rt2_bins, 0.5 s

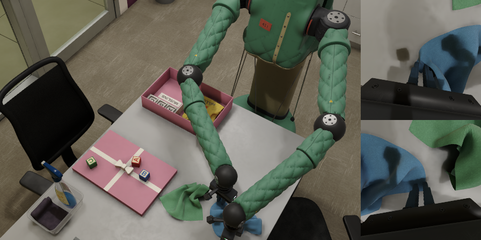R 928 197 773, 0 0 -100, -13 -99 0, 12. L 1049 304 773, 0 0 -100, -98 -18 0, 12. Base. Camera 1670 474 2324, -51 -34 -79, -56 83 1

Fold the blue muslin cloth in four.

0 128 128 128 128 128 128 255 128 128 128 128 128 127 242 128 128 128
